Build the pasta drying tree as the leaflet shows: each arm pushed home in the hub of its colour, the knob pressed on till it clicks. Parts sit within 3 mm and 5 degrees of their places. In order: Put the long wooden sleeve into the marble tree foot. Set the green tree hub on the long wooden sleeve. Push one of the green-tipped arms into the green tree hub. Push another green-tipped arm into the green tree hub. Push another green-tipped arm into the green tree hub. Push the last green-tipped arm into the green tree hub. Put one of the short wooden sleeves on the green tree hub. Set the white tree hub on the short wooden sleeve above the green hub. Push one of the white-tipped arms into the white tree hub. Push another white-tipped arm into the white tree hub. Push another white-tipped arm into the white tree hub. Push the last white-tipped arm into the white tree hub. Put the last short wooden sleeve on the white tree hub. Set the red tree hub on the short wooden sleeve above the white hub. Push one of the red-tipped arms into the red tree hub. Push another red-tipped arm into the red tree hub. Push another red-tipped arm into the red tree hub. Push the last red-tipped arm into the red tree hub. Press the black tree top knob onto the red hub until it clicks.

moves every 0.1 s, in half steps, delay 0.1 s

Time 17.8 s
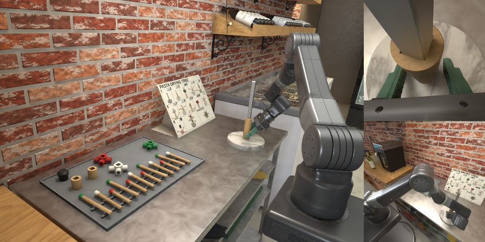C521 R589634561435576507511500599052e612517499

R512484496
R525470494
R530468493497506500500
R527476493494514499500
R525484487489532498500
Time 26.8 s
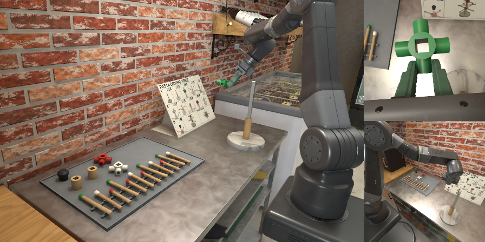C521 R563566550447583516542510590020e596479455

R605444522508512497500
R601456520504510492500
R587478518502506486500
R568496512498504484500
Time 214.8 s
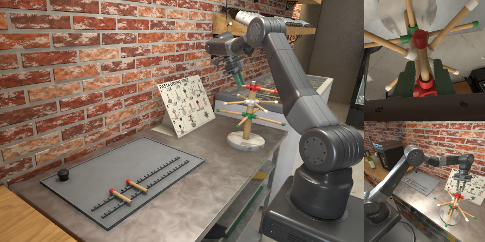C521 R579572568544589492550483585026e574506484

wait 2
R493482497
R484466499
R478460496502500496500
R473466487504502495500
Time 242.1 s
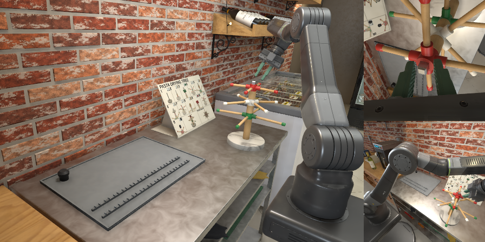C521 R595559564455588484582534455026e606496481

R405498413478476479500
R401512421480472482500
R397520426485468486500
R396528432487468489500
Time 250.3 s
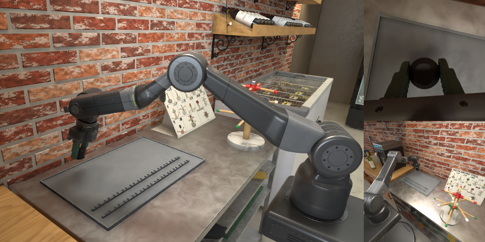C521 R416619470472596509533501594039e513525431

R612450555494514485500
R613452557495514486500
R611452558493514487500
R611452558495514489500
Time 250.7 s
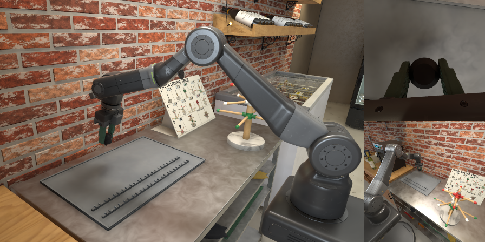C521 R437610480481598507542502591039e522513435

R610452556496514491500
R612454555494516492500
R610454556495518494500
R610454556496518495500
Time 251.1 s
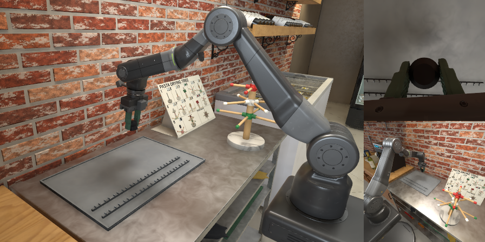C521 R460600492488599505551502586039e535501441

R610452556498518497500
R610452556498518497500
R608454557500518497500
R608454557502520499500
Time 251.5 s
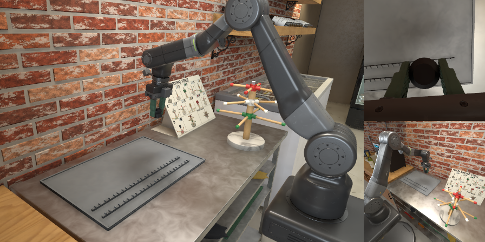C521 R483590504490599504562503578039e549491444

R607454556501520502500
R607454556501520502500
R607454556504520502500
R607454556507522503500
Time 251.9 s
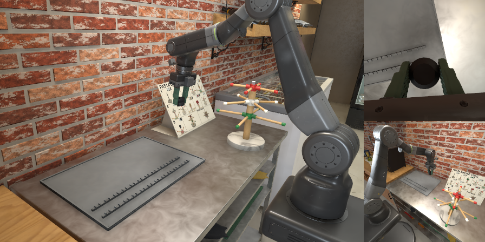C521 R509579519490599506574503567039e566482446

R607454556508522504500
R607454556508522504500
R607454556508522504500
R607454556510522503500
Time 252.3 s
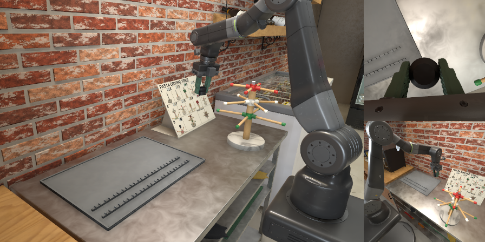C521 R532569531488598513584503554039e578478446

R607456556512522503500
R607456556514522505500
R609456555514524505500
R610458556515524504500
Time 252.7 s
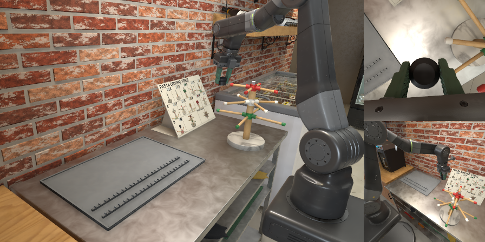C521 R555560544487596523592502540039e588475445

R610462556517522503500
R606468554516520501500
R598476550513520501500
R583488543510518500500
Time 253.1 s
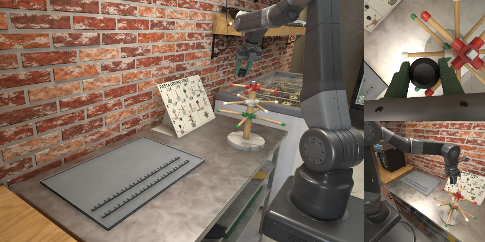C521 R578553556490593535597501525039e594475447

R566500533507512500500
R544506520504508499500
R527506510
R511502502502502499500
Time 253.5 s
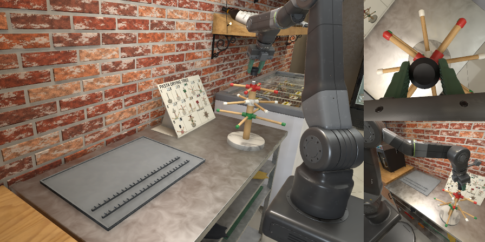C521 R590553563493591540599501517039e597476450

hold
hold
hold
hold
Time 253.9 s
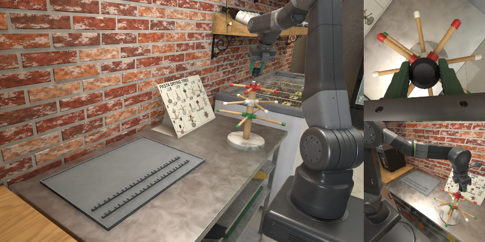C521 R591554563494591540599500516039e597476450

hold
R499500496
R496500495
R496498495
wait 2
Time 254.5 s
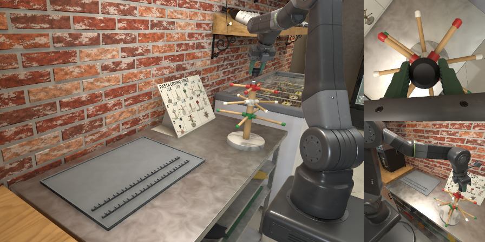C521 R591554563494591540599500516039e597476450

R500500497500500500507
R500508497
R499518496
R499522496
R500522497
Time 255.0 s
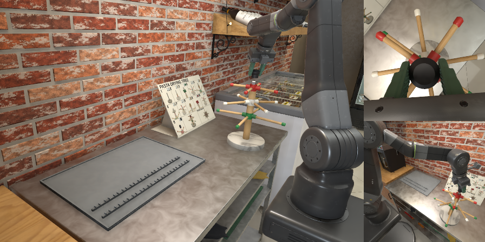C521 R591557563494591540599500516039e597476451

R500516497
R500512497
R500508497
R500508497500498500500
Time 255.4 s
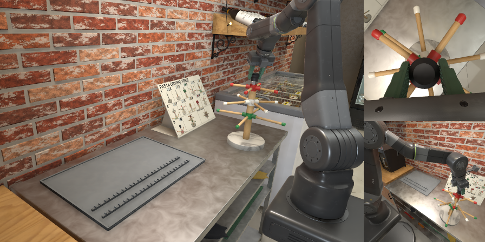C521 R591560563494591540599500516039e597477452

R498508497500480500500
R498508497500462500500
R496508495498446501500
R496508495499438498500
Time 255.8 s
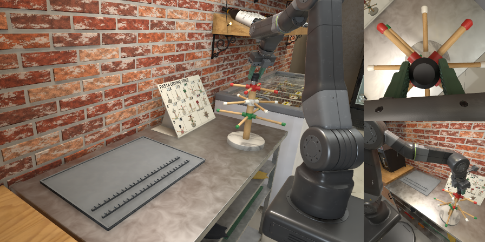C521 R591560563486591539594500534039e598477452

R496508495499434498500
R496508495499434498500
R496508495500434500500
R495506494500434500500
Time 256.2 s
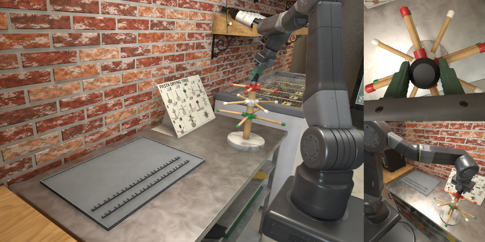C521 R590560562470591528568500574039e601479456

R497506492499434498500
R497504492499434498500
R500500493500434500500
R500498493500432500500
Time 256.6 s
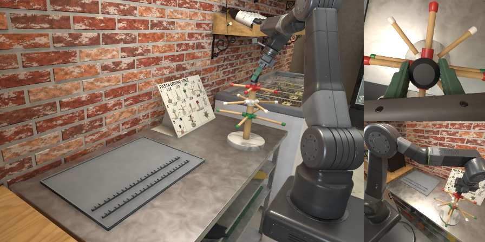C521 R589561561460591510526500597040e602483464

R500498493500434500507
R500498493500440500500
R500500493501454502500
R501500494501466502500
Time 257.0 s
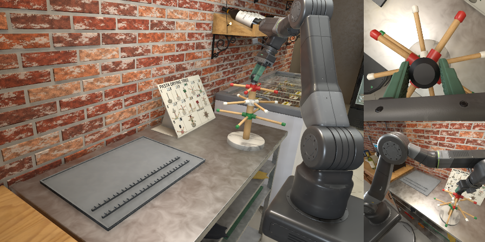C521 R589561561460591491479500598040e603490474

R499500496500480500500
hold
hold
hold
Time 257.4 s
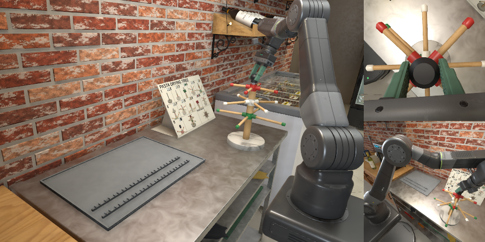C521 R589561560461591488471500596039e602491476

hold
R500498497500506500490
R499500498500510500500
R499504498502508499500
R500510497
R500514497
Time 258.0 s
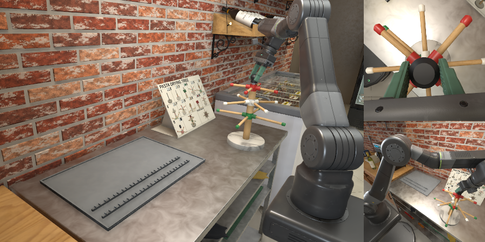C521 R589562561460591490476500597039e602491475

R500512497
hold
hold
R499502498
R499496498
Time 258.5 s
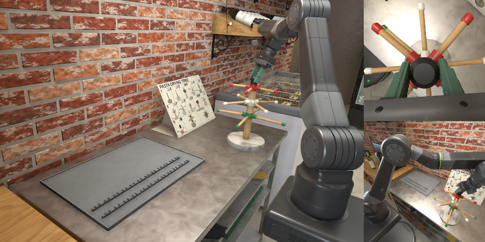C521 R589563560460591490476500597039e602491475

hold
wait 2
R500498497503500500520
hold
hold
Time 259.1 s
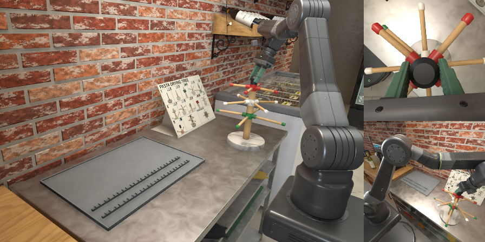C521 R589563560461591489476501597039e602491475

hold
hold
hold
R500494497
R500476497
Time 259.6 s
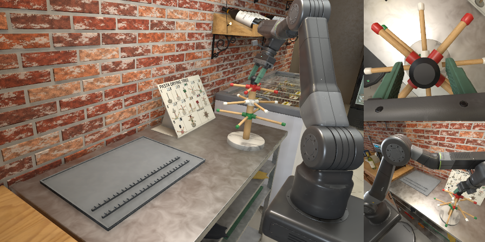C521 R589563561460591490476500597059e602491475

R499454496
R501428492
R501412484
R505412469
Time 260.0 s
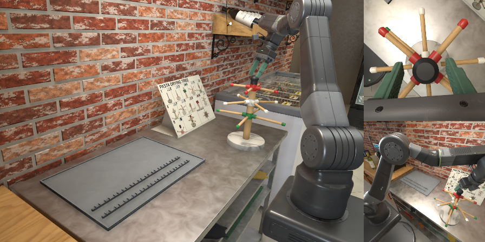C521 R589552560460591490476500597059e602488472

R506422451
R510442436
R512462432
R510480446
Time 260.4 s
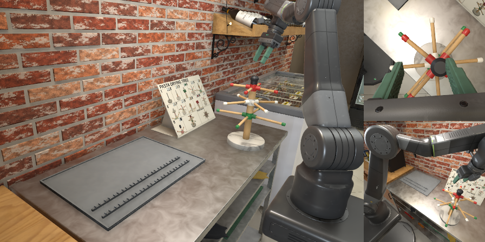C521 R591538551460591491476500597059e603483464

R506492464
R503498483
hold
hold
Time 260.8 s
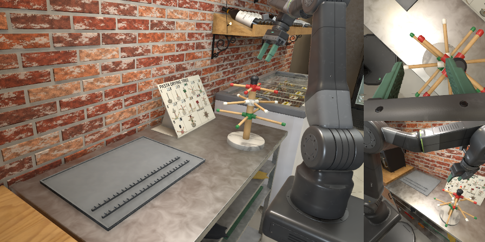C521 R592536543460591490476500597059e604479456

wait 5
R499498496
hold
hold
hold
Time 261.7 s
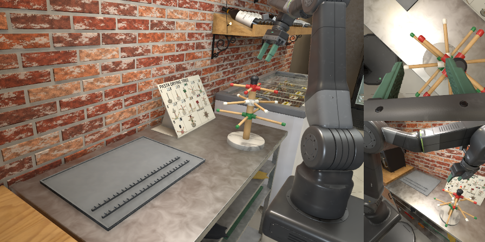C521 R592536543460591490476500597059e604478456

hold
hold
hold
hold
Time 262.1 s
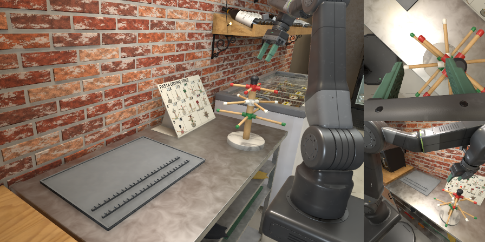C521 R592536543460591490476500597059e604478456

hold
hold
hold
hold
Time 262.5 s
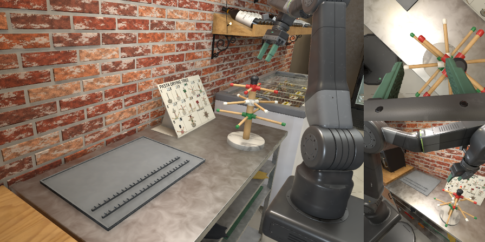C521 R592536543460591490476500597059e604479456

done
